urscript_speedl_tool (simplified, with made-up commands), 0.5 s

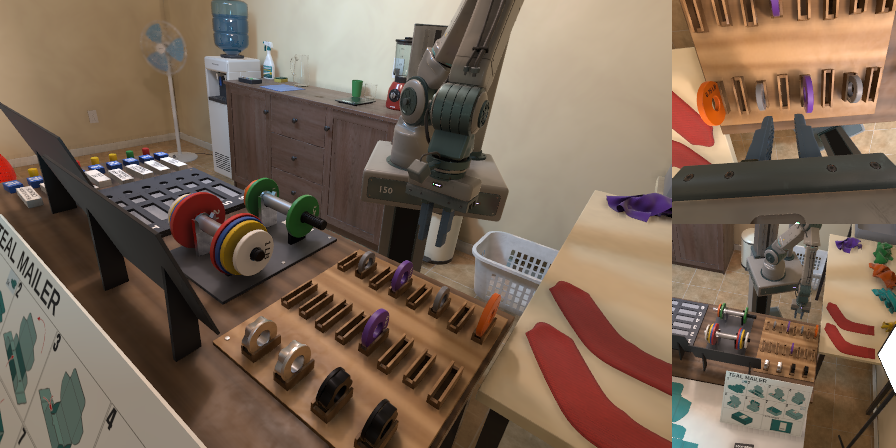R 196 324 590, 1 100 1, -77 0 64, 24. Base. Camera 471, 3 47 88, 100 -7 0

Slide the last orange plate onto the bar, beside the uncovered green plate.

speedl(in_tool([-0.002, -0.219, 0.051, 0.00, 0.00, 0.00]), a=5)
rq_move(200)
set_base([0.000, 0.000, 0.000])
